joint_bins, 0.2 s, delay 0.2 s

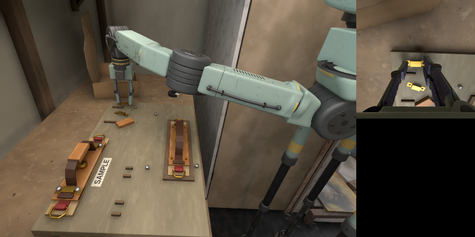R joints 13 100 95 53 79 92 33, 744 -427 51, 0 0 -100, -99 16 0, 37. Torso joints 618. Base. Camera 684 340 436, -19 -82 -53, -98 19 6

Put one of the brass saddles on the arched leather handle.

128 128 128 128 128 128 128 36 128 128 128 128
